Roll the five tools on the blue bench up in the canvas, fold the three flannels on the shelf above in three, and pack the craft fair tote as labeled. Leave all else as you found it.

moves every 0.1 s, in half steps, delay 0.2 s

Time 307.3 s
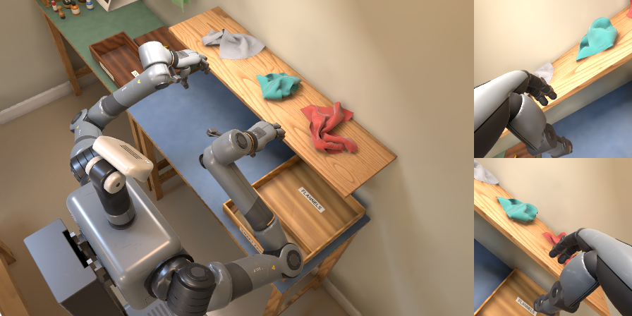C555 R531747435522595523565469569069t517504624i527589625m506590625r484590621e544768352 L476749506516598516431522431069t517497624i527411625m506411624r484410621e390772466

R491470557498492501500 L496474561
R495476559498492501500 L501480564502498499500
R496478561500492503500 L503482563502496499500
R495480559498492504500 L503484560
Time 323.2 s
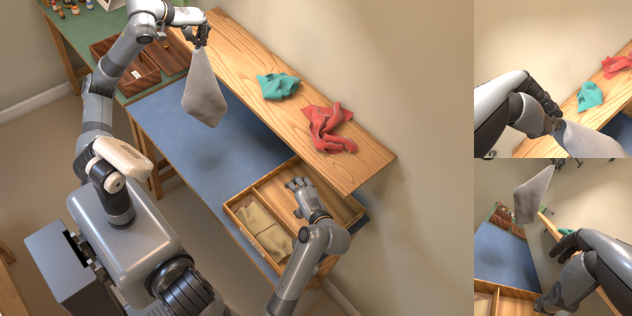C555 R557773401485585551476447581069t517504624i527589625m506590625r484590621e526797303 L484703494528595514415531458000t514463624i524450625m506449625r487453621e403742477

hold
hold
hold
hold
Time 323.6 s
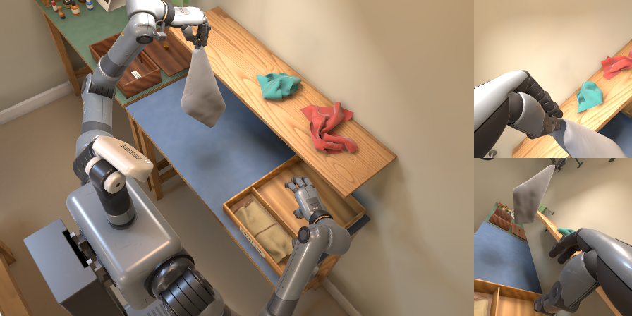C555 R557773401485585551476447581069t517504624i527589625m506590625r484590621e526797303 L484703494528595514415531458000t514463624i524450625m506449625r487453621e403742477

hold
hold
hold
hold
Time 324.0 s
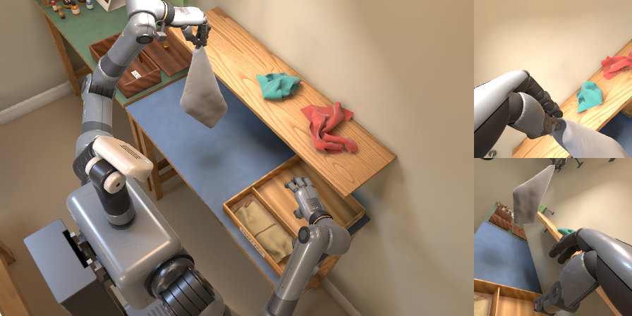C555 R557773401485585551476447581069t517504624i527589625m506590625r484590621e526797303 L484703494528595514415531458000t514463624i524450625m506449625r487453621e403742477

hold
hold
hold
hold
